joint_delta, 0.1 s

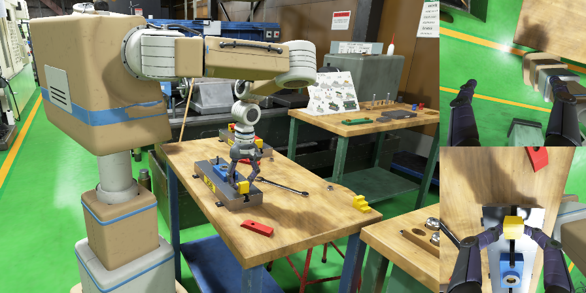R joints 88 36 -115 116 -67 -12 5, 307 -252 65, -1 0 -100, -95 30 1, 25, tips 0 -20 145, 0 21 146. L joints 133 59 -129 118 -79 17 -127, 325 400 241, 0 0 -100, 0 -100 0, 126, tips 0 75 146, 0 -74 147. Torso joints 610. Base. Camera -330 -846 520, 63 69 -35, 75 -67 1

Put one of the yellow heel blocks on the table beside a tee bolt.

R498500500498501498498485t500514495i500479492 B500500500
